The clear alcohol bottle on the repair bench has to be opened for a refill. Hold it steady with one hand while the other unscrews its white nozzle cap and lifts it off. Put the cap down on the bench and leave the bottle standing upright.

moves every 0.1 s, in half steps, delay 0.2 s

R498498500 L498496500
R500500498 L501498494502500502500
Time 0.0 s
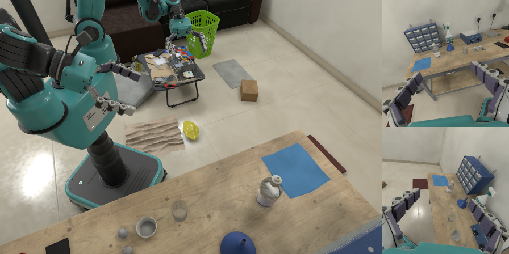C551 R467602354587549502505495400116e332546419 L499638452530534411405499468116e427541487

R507504495500500502494 L505502483503502505500
R518514489501500506500 L514508464507502509500
R533524481502502511488 L526516441510504516500
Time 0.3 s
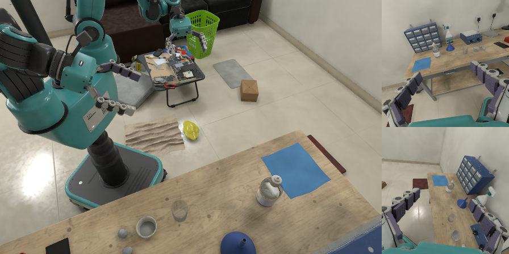C551 R467602354587549502505495400116e332546419 L499638451530534411405498468116e427541487

R547534473502502514500 L540524415515504521500
R558542467501504516482 L552532393520504526500
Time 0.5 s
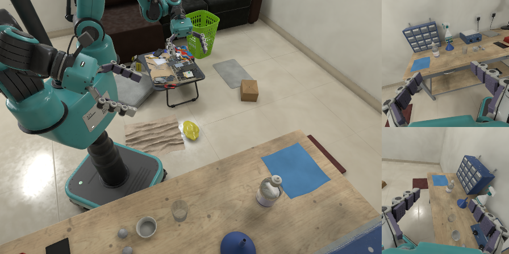C551 R468603354587549502505495400116e334545417 L500639450529535411405497468116e427541486

R565548464501504518500 L561538376524500526500
R569552463501506518489 L565542365528498525497
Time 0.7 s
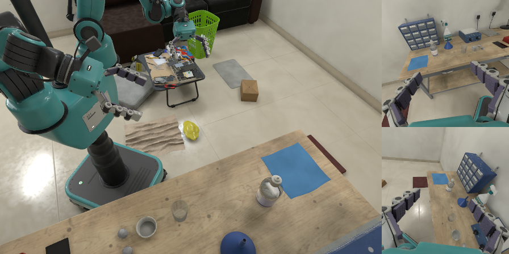C551 R472606352585552502505496400116e338542413 L503641444526540412405493469116e428541484

R571554461499506518500 L570544357529494521500
R573554461497508518494 L572546356528492517497
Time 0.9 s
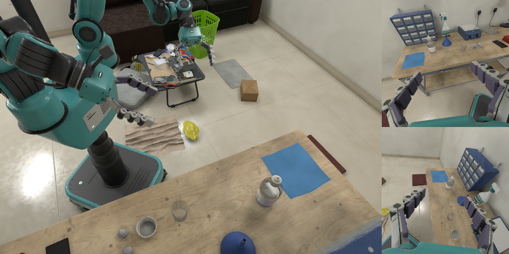C551 R477610349583556502504497400098e344539407 L508644435521547414406488470116e430542480

R573554461497510518500 L575546354527488510500
R573554463497510518494 L575548354525486506500
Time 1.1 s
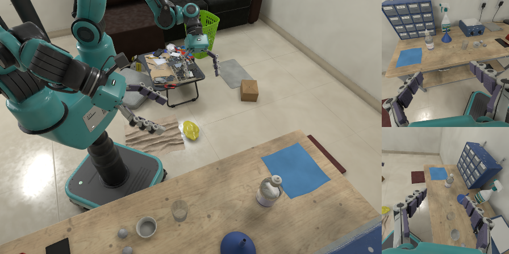C551 R483614346580560500503497400092e351537401 L513648424519555419407484468113e433543475

R571554463495512515500 L575548354522482502500
R571556463495512515494 L575550354519480497500
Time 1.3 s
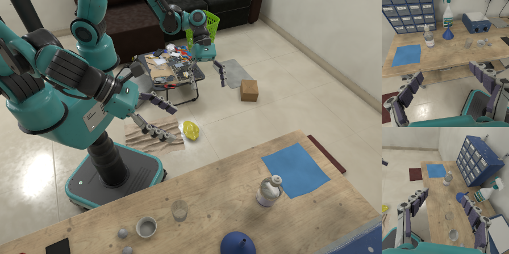C551 R489619343577564498500497400085e359535395 L519652412518562423408482464112e436545470

R571556463494512513500 L577552355515478492500
R573556463494512513495 L579554355512476490497
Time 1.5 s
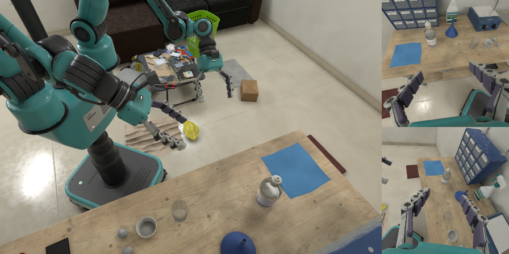C551 R495623340574568495498496400079e366535390 L525656401520567429410484460112e440547464

R573556463494514511500 L578554357508476487500
R573556465492514511494 L578556361505476485500
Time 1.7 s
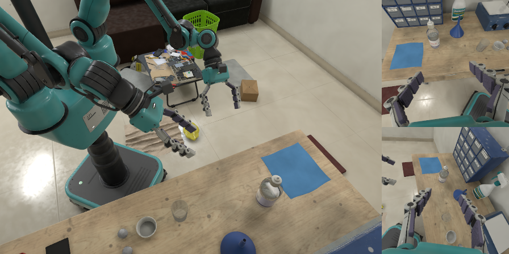C551 R501628337571570492494494400072e374536386 L531660389524570433412487454112e444551458

R568556467492516509500 L572558370499476484500
R566554468491514507497 L568558380497478483500
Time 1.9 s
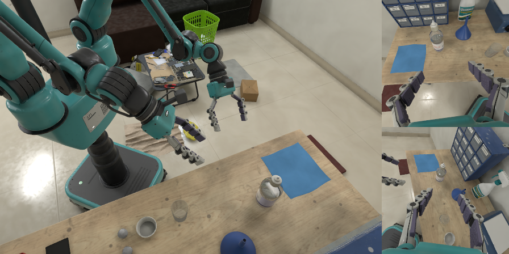C551 R507633334568573489491492401067e382537383 L537665378530571437415491448109e448555451

R559550471491514505500 L562556397495480483500
R550546478493512505500 L555552414494482485500
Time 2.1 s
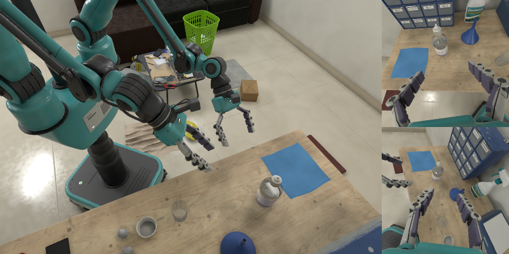C551 R512638331565574484488490401061e389539380 L543670367537571440418494443109e451561444

R539536484493510503500 L541544436494486487500
R526526490 L529534458494490489500
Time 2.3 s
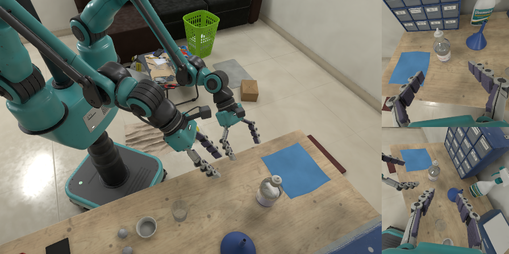C551 R518642328563575480484488402057e396542377 L549674358543568441421497438109e454568438

R515514496496504501500 L518522479
hold
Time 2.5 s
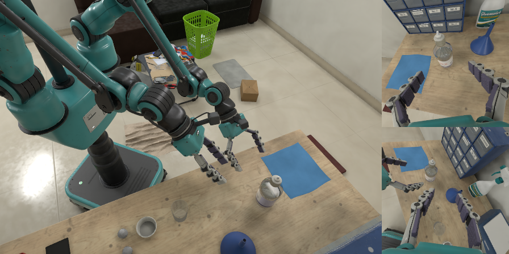C551 R521646326562575477481486403057e400544376 L553679352548566442424499435109e457574433

hold
L500498502500498500500
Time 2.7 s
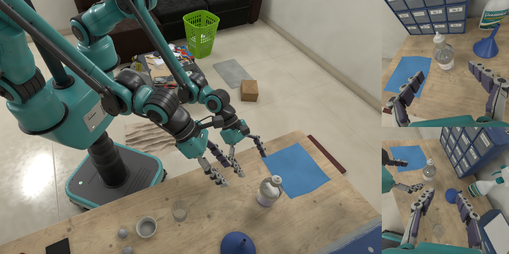C551 R523648325561575475480485403057e403546375 L554681349551564442425500434109e458577431

hold
hold
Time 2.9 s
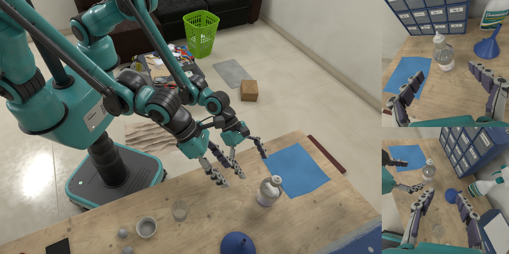C551 R523648325561575475480484403057e403546375 L555682349552563442425500433109e458578431

hold
hold
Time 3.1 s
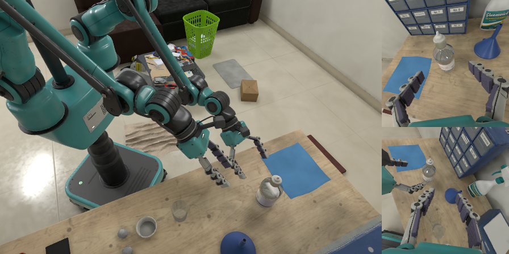C551 R523648325561575475479484403057e403546375 L555682349552563443426500433109e458578431

hold
hold
R497494504 L497494504
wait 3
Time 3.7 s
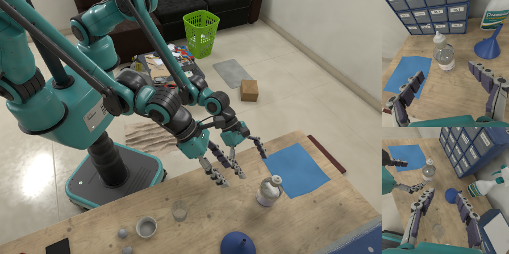C551 R523648325561575475480484403057e403546375 L555682349552563443426500433109e458578431

R498496502 L500496502
hold
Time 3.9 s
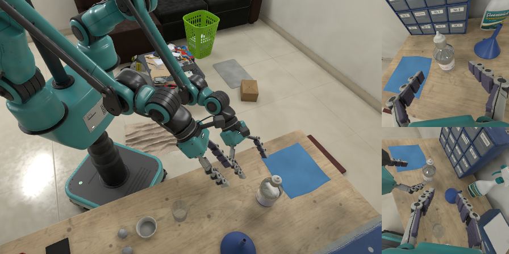C551 R523648326561575475480484403057e403546376 L555682349552563443426500433109e458577431

hold
R503494505502500502500 L510506487495500495500
R509492510505498507500 L525518474489500490500
R516494513506498513500 L544534453483500483500
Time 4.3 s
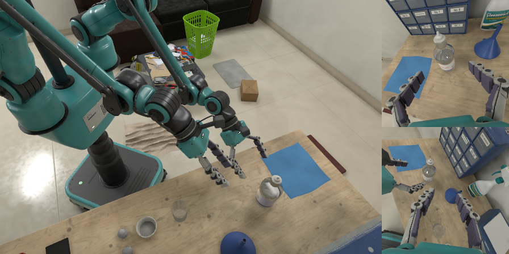C551 R523648326561575475480484403057e403546376 L555682349552563443426500433109e458577431

R522496516507496517500 L556546440477500480500
R523498518507496519500 L562552433475500478500
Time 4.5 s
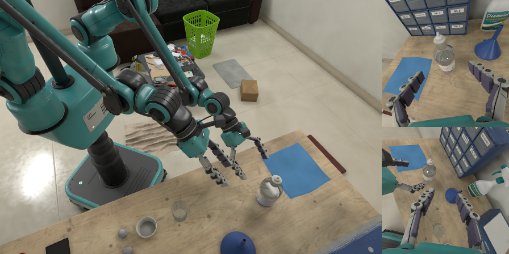C551 R524647326560576475480485403057e403546376 L556682347553561441426500433109e459580430

R521500518507496517500 L559550437475500478485
R517500517506496515500 L549540449479500480500
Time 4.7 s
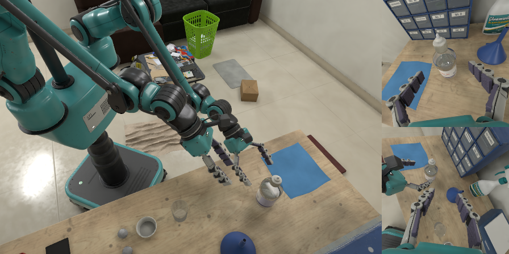C551 R525647327557579477481486403057e405546375 L560686343556555438426500433109e462587428

R514500514504498513500 L534528463484500485500
R509498510503498509500 L520514479489500490500
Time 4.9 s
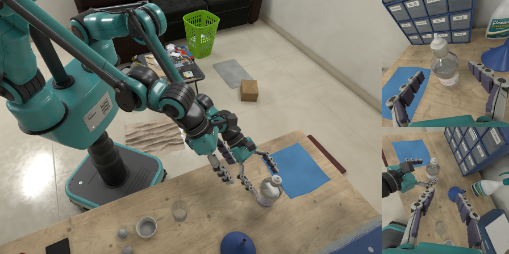C551 R527648328553582480483487402057e407548375 L566691337559548435426500433109e465597425

R503498507
hold
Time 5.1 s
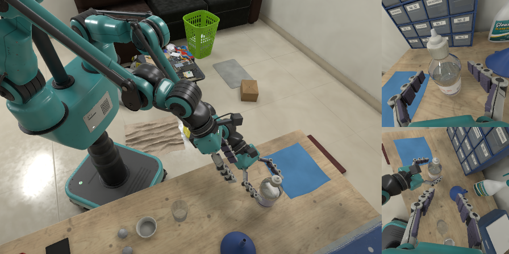C551 R529648329550585481485487402057e408549375 L569694334561541432426500433099e466604424

L498496500500500500467
L498496502500500500500
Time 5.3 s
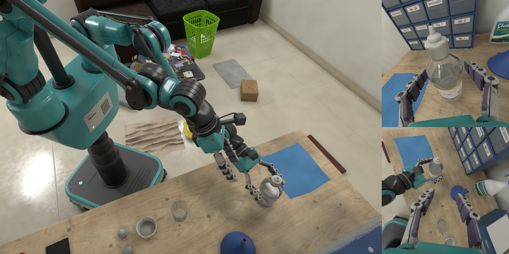C551 R529648330548586482485488402057e409549375 L570695332562539432426500433094e467607423

hold
hold
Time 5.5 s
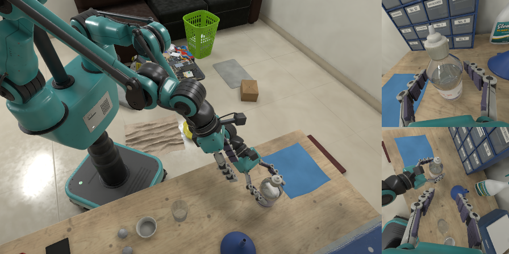C551 R529648330548586482485488402057e409549375 L570695332562539432426500433083e467608423

L500498502
hold
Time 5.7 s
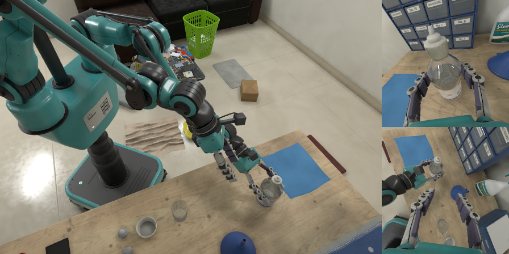C551 R529648330548586482485488402057e409549375 L570694332562539432426500433067e467608423

hold
L495492503
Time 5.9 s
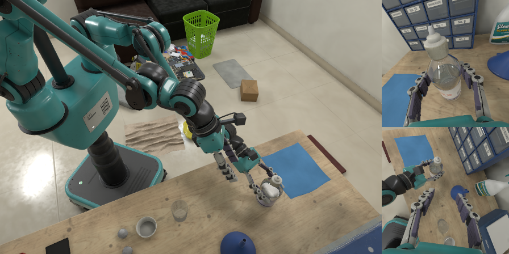C551 R529648330548586482485488402057e409549375 L570694332562539432426500433066e467608423

L489488506
L474482512
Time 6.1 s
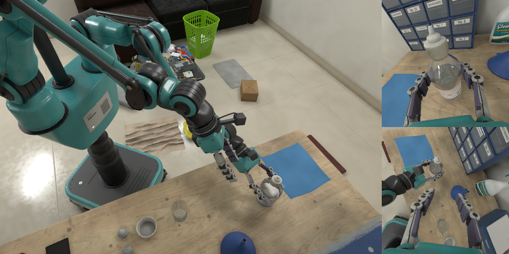C551 R529648330548586482485488402057e409549375 L570694332562539432426500433066e467608423

L457480517
L440482522
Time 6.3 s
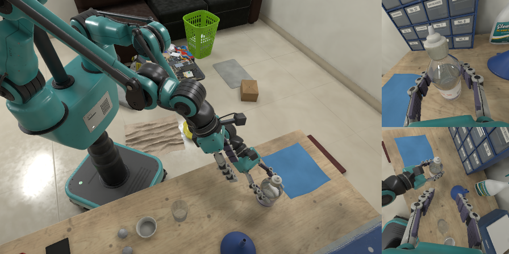C551 R529648330548586482485488402057e409549375 L570694332562539432426500433066e466607423

R499496504 L429486527
R516500513504498511500 L426492528
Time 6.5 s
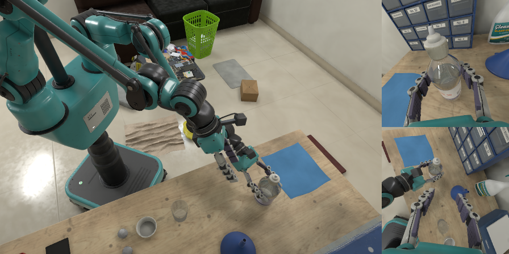C551 R529648330548586482485488402057e409549375 L567693333562539432426500433066e466604423

R535504524508494524500 L430498529
R555516537514492539500 L441502525
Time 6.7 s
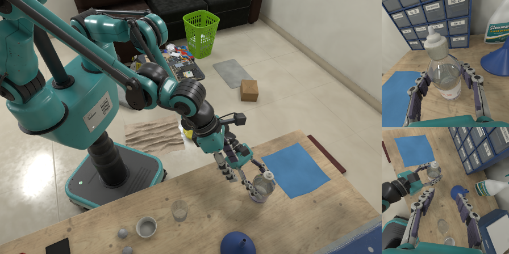C551 R529648330548586482485488402057e409549375 L562692335562539432426500433066e464600423

R567528546516490549500 L452508520
R573538550517490556500 L465508515
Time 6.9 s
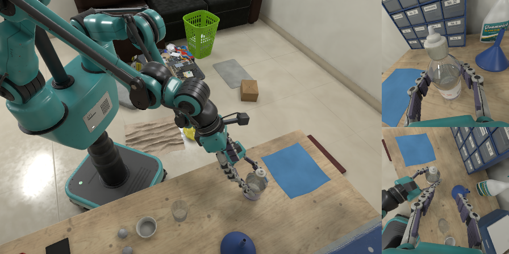C551 R531649331544588484487489402057e412551374 L556692338562539432426500433066e463597423

R569546550517490558500 L476510510
R556544544514490551500
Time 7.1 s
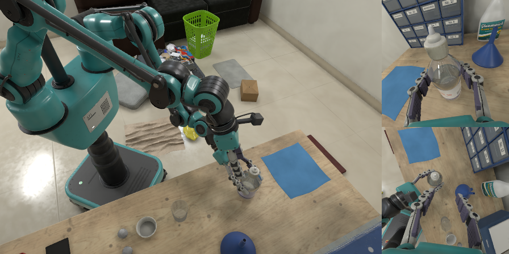C551 R536651334534594489490492401057e420557373 L552693339562539432426500433066e462595423

R539538535512494540500
R518524523508496524500
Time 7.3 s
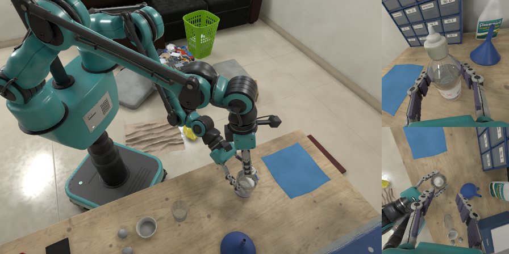C551 R543654338518598494494495400057e431568372 L550694340562539432426500433066e462595422

R506512513504498511500
hold
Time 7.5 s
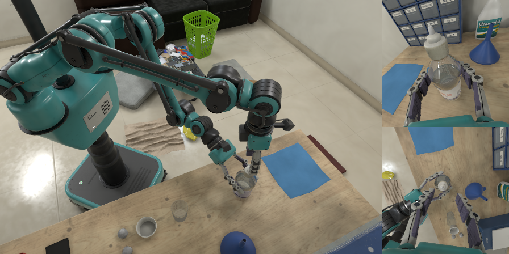C551 R547658340505600498497498400057e440582371 L549694340562538432426500433066e462595422

hold
hold
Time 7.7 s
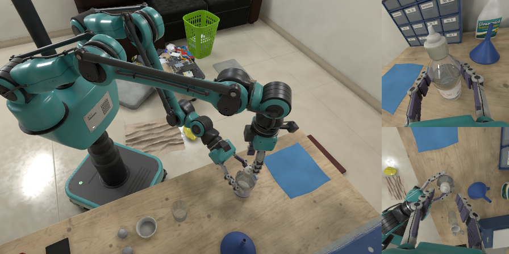C551 R548660342500600500498500400057e443590370 L549695340562538432426500433066e462595422

hold
R498514502500500500496
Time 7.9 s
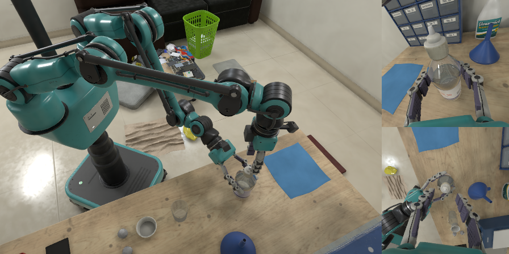C551 R548660342500600500498500400057e444590370 L549695340562538432426500433066e462595422

R498532502500500500492
R498556502
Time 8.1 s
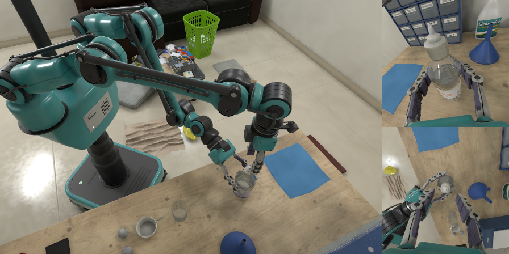C551 R548660342500600500498500400057e444590370 L549695340562538432426500433066e462595422

R498568500500500500494
R498564500
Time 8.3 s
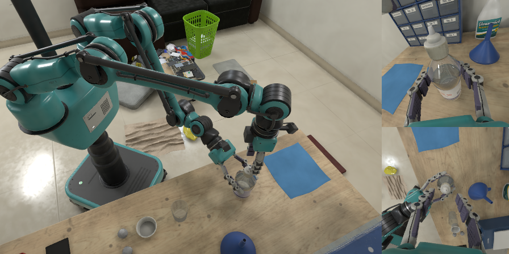C551 R548662342500600500498500400053e444591370 L549695340562539432426500433066e462595422

R498552502
R498532502
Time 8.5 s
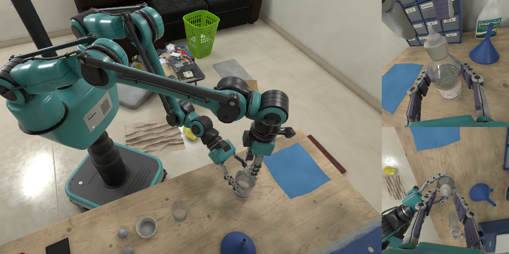C551 R548667342500600500498500400047e444592370 L549695340562539432426500433066e462595422

R498518502
hold
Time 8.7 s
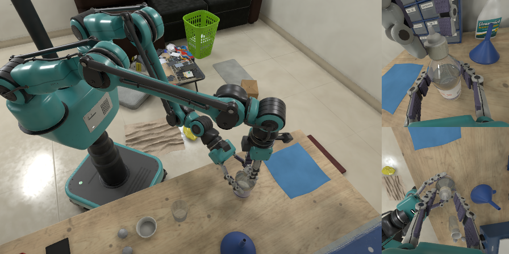C551 R548672342500600500498500400047e445594370 L549694340562539432426500433066e462595422

hold
hold
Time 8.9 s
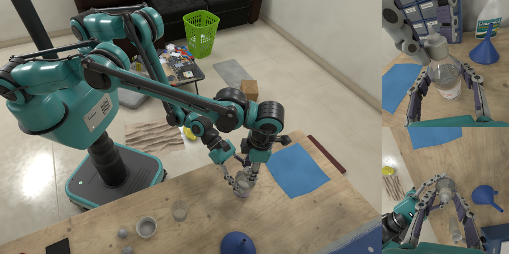C551 R548674342500600500498500400047e445594370 L549694340562539432426500433066e462595422

R498496502500500500475
hold
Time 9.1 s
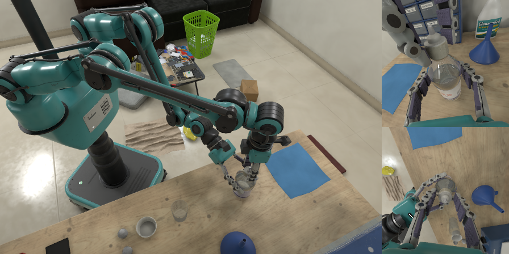C551 R548675342500600500498500400047e445594370 L549694340562539432426500433066e462595422

hold
hold
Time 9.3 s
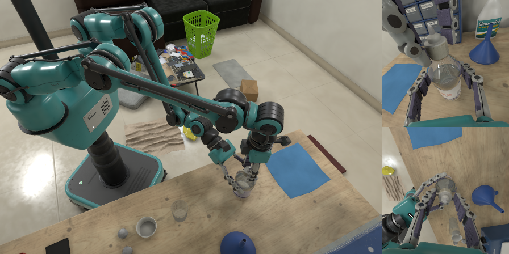C551 R548675342500600500498500400047e445595370 L549694340562539432426500433066e462595422

hold
hold
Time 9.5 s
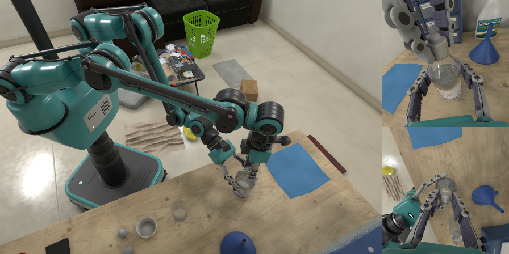C551 R548675342500600500498500400032e445595370 L549694340562539432426500433066e462595422

R498496502498490500500
R498496502498470500500
R498496502498438500500
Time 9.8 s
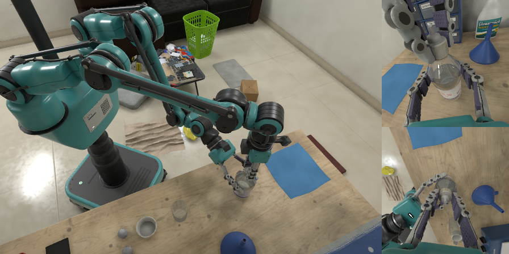C551 R548675342500600500498500400031e445595370 L549694340562539432426500433066e462595422

R498496502500400500500
R498496502500370500500
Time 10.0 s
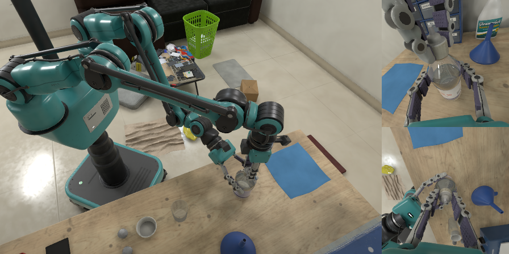C551 R548675342500600500502500400031e445594370 L549694340563538432426500432066e462595422

R498496502500354500500
R498496502500348500500
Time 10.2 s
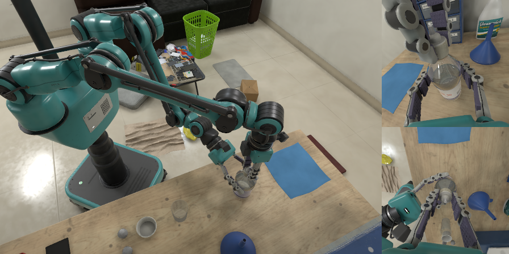C551 R548675342500600500523500403031e445594370 L549695340563538432427500432066e462595422

R498496502500348500500
R498496502500348500500
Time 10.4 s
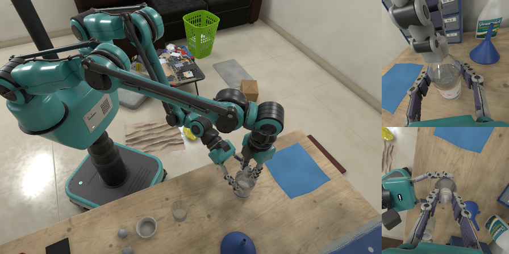C551 R548675342500600500558500418031e445594370 L549695340562538432426500433066e462595422

R498496502500348500500
R498496502500348500500
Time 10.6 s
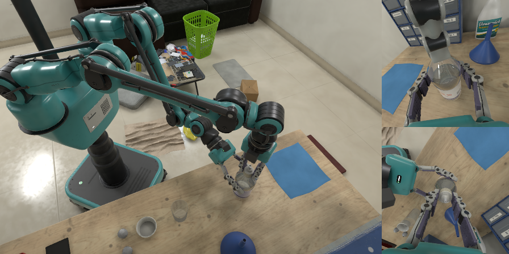C551 R548675342500600500586500448031e445595370 L549695340562538432426500433066e462595422

R497496504500348500500
R497496504500348500500
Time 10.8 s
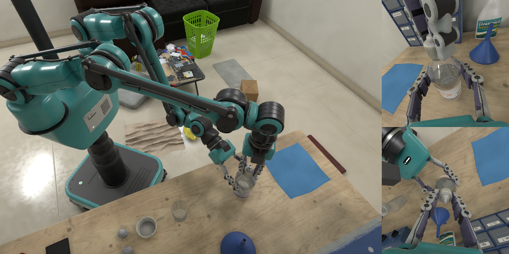C551 R548675342500600500599500487031e445595370 L549694340562538432426500433066e462595422

R497496504500348500500
R498496502500346500500
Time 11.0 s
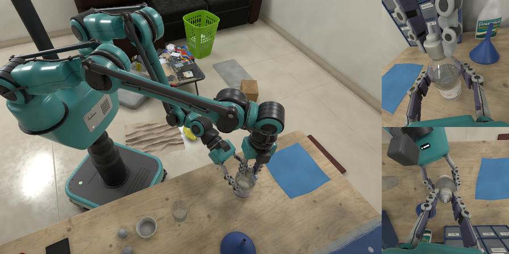C551 R548674342500600500596500528031e445595370 L549694340562538432426500433066e462595422

R498496502500346500500
R498496502500346500500
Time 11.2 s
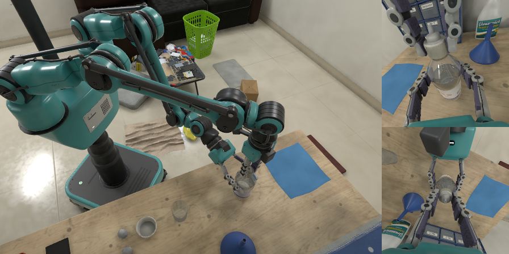C551 R548674342500600500577500564031e445595370 L549694340562538432426500433066e462595422

R496496501500348500500
R496496501500348500500
